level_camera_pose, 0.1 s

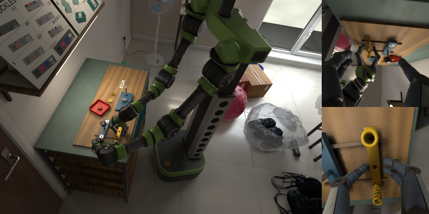R -143 1171 745, 1 100 1, 99 0 -14, 35, tips 0 -26 146, 12 26 147, -12 25 147. L -193 1078 613, 10 70 71, -99 0 14, 107, tips 0 63 145, 12 -61 146, -12 -61 147. Base. Camera 2082, 9 76 64, 99 -11 0
R464793436501600501599500486035t500500500i500500500m500500500 L452769403510570571401500514107t500500500i500500500m500500500 B500500500

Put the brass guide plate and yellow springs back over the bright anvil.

R464793436500600500599500486024t500506500i500495500m500494500 Lt500501500
